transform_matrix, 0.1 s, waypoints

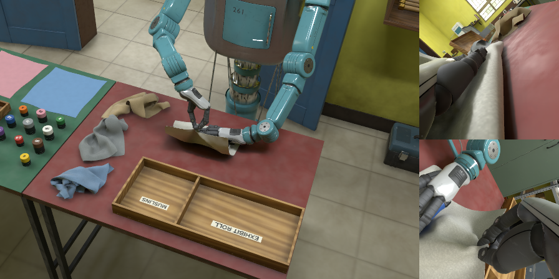R 615 -52 903, 34 -2 -94, 6 100 0, 0, tips 14 45 122, 22 56 125, 5 51 122. L 531 10 735, 8 -43 -90, -17 88 -44, 30, tips 56 -104 74, 27 -143 97, 4 -153 102. Base. Camera 1761 282 2025, -69 -17 -70, -29 95 6
right matrix: -0.940 0.057 0.336 0.615 0.055 0.998 -0.016 -0.052 -0.336 0.004 -0.942 0.903; gripper: 0.000; thumb: 0.014 0.045 0.122; index: 0.022 0.056 0.125; middle: 0.005 0.051 0.122
left matrix: -0.983 -0.166 0.076 0.531 -0.183 0.883 -0.431 0.010 0.004 -0.438 -0.899 0.735; gripper: 0.030; thumb: 0.056 -0.104 0.074; index: 0.027 -0.143 0.097; middle: 0.004 -0.153 0.102
base: 0.000 0.000 0.000

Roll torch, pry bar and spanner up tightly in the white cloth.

right matrix: -0.975 0.056 0.214 0.591 0.054 0.998 -0.012 -0.051 -0.214 0.000 -0.977 0.920; thumb: 0.017 0.058 0.116; index: 0.020 0.044 0.120; middle: 0.004 0.051 0.122
left matrix: -0.983 -0.171 0.070 0.531 -0.185 0.890 -0.418 0.010 0.010 -0.423 -0.906 0.735; index: 0.027 -0.144 0.097; middle: 0.004 -0.154 0.102
